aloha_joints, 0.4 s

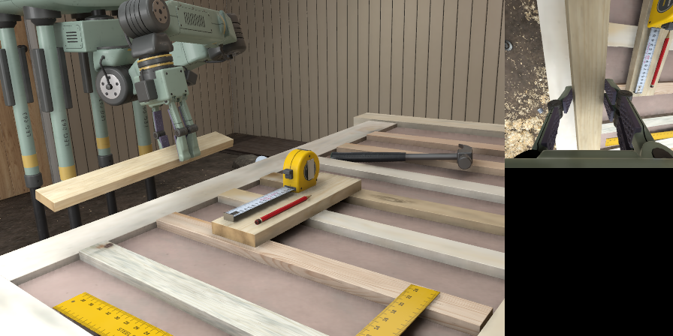R joints -19 108 82 90 -97 -95 15, 740 -250 153, 19 2 -98, 98 4 19, 51. Torso joints 571. Camera 1464 -843 385, -64 71 -28, 75 66 -6
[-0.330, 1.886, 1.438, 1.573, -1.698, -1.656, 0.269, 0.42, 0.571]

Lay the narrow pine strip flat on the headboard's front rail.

[-0.292, 1.784, 1.495, 1.671, -1.675, -1.600, 0.183, 0.30, 0.570]
